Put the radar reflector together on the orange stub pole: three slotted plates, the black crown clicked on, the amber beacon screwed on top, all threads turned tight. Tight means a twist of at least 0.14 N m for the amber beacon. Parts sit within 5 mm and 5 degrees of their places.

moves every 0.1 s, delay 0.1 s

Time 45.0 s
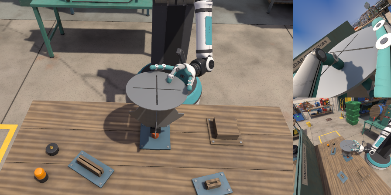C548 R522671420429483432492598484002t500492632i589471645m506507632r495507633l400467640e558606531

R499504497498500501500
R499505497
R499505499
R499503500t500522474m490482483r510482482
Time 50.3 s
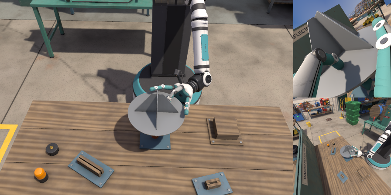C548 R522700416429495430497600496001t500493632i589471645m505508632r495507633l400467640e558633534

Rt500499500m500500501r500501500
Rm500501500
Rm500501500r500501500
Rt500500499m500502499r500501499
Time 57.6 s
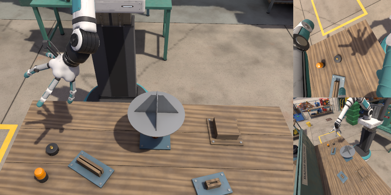C548 R411661407437578506577561517158t500410646i612463629m552573647r447573647l387463629e445549483

B529456500
B526460500
B523464500
B520469500
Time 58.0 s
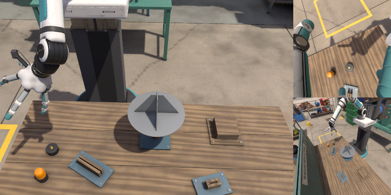C548 R391661394437578506577561517158t500410646i612463629m552573647r447573647l387463629e426549471

B517475500
B513480500
B509486500
B506491500
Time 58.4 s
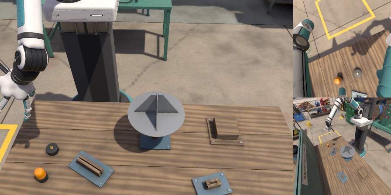C548 R380661387438578506577561517158t500410646i612463629m552573647r447573647l387463629e414549463

hold
hold
hold
hold
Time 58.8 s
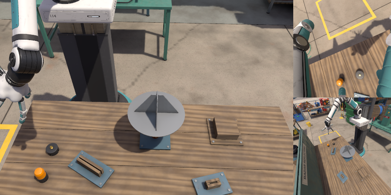C548 R378661385437578506577561517158t500410646i612463629m552573647r447573647l387463629e412549462

hold
R499501501500500499500t500501500m500499500
R503511501499503496500t500505500m498497500r502497500
R507523502499506492500t500508500m496494500r504494500
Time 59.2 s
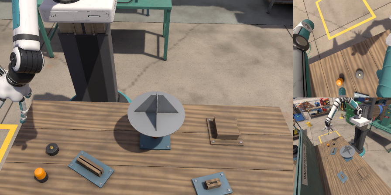C548 R378661385438578506578561517158t500410646i612463629m552572647r447573647l387463629e412549461

R511533502498508489500t500510500m494492500r506492500
R514538502497510486500t500510500m494492500r506492500
R515541503497511485500t500508500m494491500r506491500
R515542503496511485500t500506500m494491500r506491500
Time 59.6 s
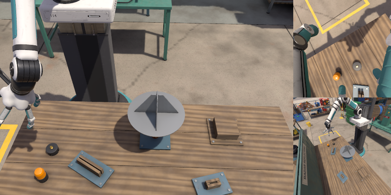C548 R383675386451587510587548506142t500422647i612463629m546564647r454564647l387463629e411554457

R516542502495510486500t500505500m493491500r506491500
R516542502495510486500t500506500m493491500r507491500
R514543503494511485500t500507500m493491500r507491500
R512543503494511486500t500507500m493491500r507491500
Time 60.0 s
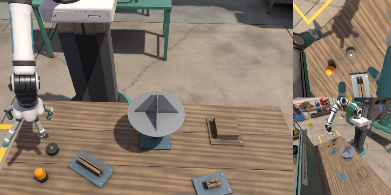C548 R392697386475596510596526487116t500431647i612463629m537552647r462552647l387463629e407564451

R509543503493510487500t500508500m493491500r507491500
R507542502493510487500t500508500m493490500r507491500
R504535502494508489500t500508500m493490500r507491500
R501525502495506492500t500508500m497496500r503496500
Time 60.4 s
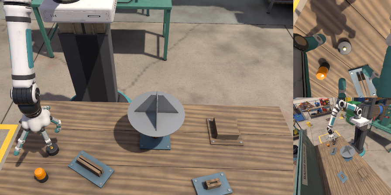C548 R397713387493600504596508472094t500439647i612463629m530542647r469543647l387463629e404571447

R500512502t500509500m497496500r503495500
R500503501t500510500
R500499500499500500500m500499500r500499500
R499499501t500510498i499501502m494491498r506491498l502501502
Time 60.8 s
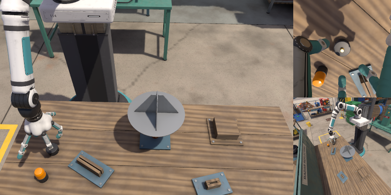C548 R397720387500600500594500466077t500450647i612463629m526536647r473537647l387463629e402574446

Rt500501500i501500500m499499500r501499500l500500501
R499499501500501500500t500501500m500499500r501499500
R500503501500505499500t500500501m502503501r498503501
R500508500500509499500
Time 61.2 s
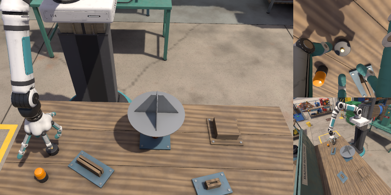C548 R397721387500600500594500466068t500456646i613463629m524533646r476533647l387463629e402574446

R500512500500513500500r499501500l499500499
R500514501500516500500
R500515501500518500500
R499516501500518500500t500502500m498498500r502498500
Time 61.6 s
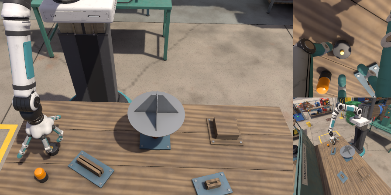C548 R397725387500600500586500449070t500457647i612464630m525534647r475535647l388464630e402578444

R500519501499515500500t500503499m498497499r502498499
R500522500499511500500t500512497i498500501m494491497r506492497l501500500
R500523500500506500500t500502500i500500499m499499500r501498500l499499498
R499521501t500507499i499500500m496495499r504495499l499500499
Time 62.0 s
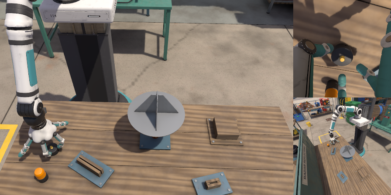C548 R397735386500600500572500430057t500464645i610464632m521529645r478530645l390464632e401588441

R499512502t500496501i502499498m502503501r499502501l498499498
R500503501t500497501i505499496
hold
Ri504499496r499501501l496499496
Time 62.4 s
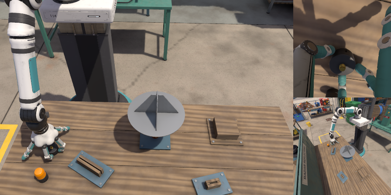C548 R397740386500600500571500430059t500463646i609465633m522530646r478530646l392465633e401591441

R499499501t500501500m499499500r500499500
Rt500505500m497496500r502496500
Rt500508500m495493500r505494500l496499496
Rt500510500m494491500r506492500
